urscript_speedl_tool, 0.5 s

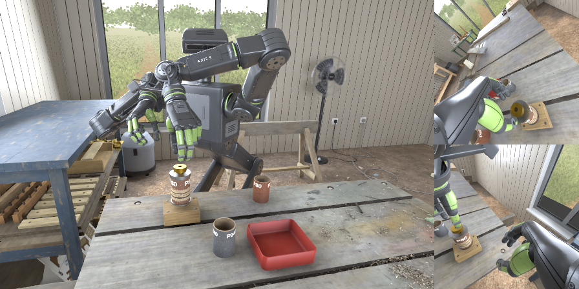R -211 251 772, 40 86 -33, -64 0 -77, 34, tips 15 22 124, 24 72 125, 6 71 125, -10 40 66, -22 39 60. L -95 243 630, 1 100 0, -48 1 88, 45, tips 15 -17 124, 24 -77 125, 7 -77 125, -10 -40 66, -21 -39 60. Base. Camera 441, 1 33 95, 100 -2 0

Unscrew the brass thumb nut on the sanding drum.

speedl(in_tool([0.001, 0.000, 0.000, 0.00, 0.00, 0.00]), a=5) # right
rq_move(163) # right
set_thumb([0.000, 0.000, 0.000]) # right
set_index([0.000, 0.000, 0.000]) # right
set_middle([0.000, 0.000, 0.000]) # right
set_ring([0.000, 0.000, 0.000]) # right
set_little([0.000, 0.000, 0.000]) # right
speedl(in_tool([-0.001, 0.002, 0.084, -0.02, 0.01, 0.00]), a=5) # left
rq_move(134) # left
set_thumb([0.000, 0.000, 0.000]) # left
set_index([0.000, 0.000, 0.000]) # left
set_middle([0.000, 0.000, 0.000]) # left
set_ring([0.000, 0.000, 0.000]) # left
set_little([0.000, 0.000, 0.000]) # left
set_base([0.000, 0.000, 0.000])
